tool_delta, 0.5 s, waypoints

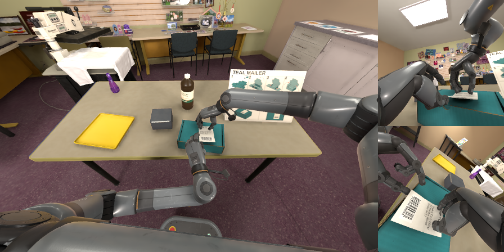R 88 504 439, -1 100 -3, -97 0 25, 29, tips 19 24 123, 26 70 124, 6 69 123, -15 72 121. L 45 485 342, 15 47 87, 49 73 -48, 15, tips 16 -24 124, 25 -68 125, 6 -43 75, -13 -40 66. Base. Head 6 49. Camera 1309, 0 75 66, 100 0 0

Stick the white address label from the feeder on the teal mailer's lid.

R500498511500501499499t497500500i500500500m500502501r500500500 L507493502500500500501t500500500i500500500m500500500r500500500 B500500500 E499500
